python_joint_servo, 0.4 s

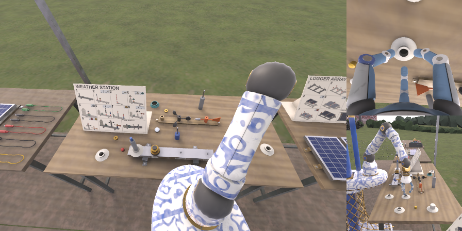R joints 43 34 -10 113 10 34 -111, 330 -329 52, 0 0 -100, 63 78 0, 48, tips 0 -31 147, 28 16 147, -28 16 147. Torso joints 585. Base. Head -14 50. Camera 14 132 754, 62 -16 -77, -25 -97 0
arm.servo_j([0.747, 0.600, -0.170, 1.969, 0.178, 0.588, -1.931])
arm.gripper.move(0.048)
arm.move_thumb(0.000, -0.031, 0.147)
arm.move_index(0.028, 0.016, 0.147)
arm.move_middle(-0.028, 0.016, 0.147)
torso.move(0.585)
base.move(0.000, 0.000, 0.000)
head.move(-0.248, 0.878)

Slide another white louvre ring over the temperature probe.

arm.servo_j([0.751, 0.670, -0.160, 1.965, 0.179, 0.524, -1.927])
arm.move_thumb(0.000, -0.032, 0.147)
arm.move_middle(-0.027, 0.016, 0.147)
head.move(-0.245, 0.879)
